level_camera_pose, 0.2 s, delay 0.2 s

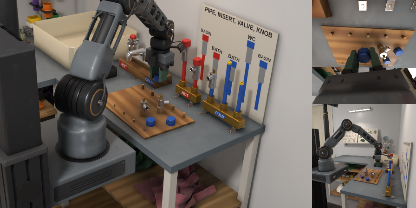R 48 787 1647, -1 100 1, 75 1 -66, 32. Base. Camera 1667, 2 48 88, 100 -5 0
R512697662499600501575501434032 B500500500

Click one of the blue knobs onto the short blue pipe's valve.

R532681646499600501569501427021
